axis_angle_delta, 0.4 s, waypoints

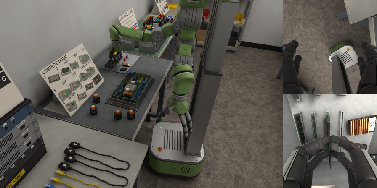R 561 -185 49, 0 0 -100, -97 23 0, 0, tips 19 -8 146, 18 7 146, -18 7 146, -18 -8 146. L 115 607 179, 0 0 -100, 81 -58 0, 126, tips 18 74 147, 18 -74 147, -18 -74 147, -18 74 147. Base. Camera 197 1362 863, 8 -81 -58, -99 -13 4

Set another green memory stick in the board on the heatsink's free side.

right position: -0.8 1.3 5.4; rotation: -0.40 0.89 -0.22 0.1; thumb: 0.0 0.8 -0.4; index: 0.0 -1.2 -0.5; middle: 0.0 -1.3 -0.6; ring: 0.0 1.3 -0.6
left position: 0.0 0.0 0.0
base: 0.0 0.0 0.0
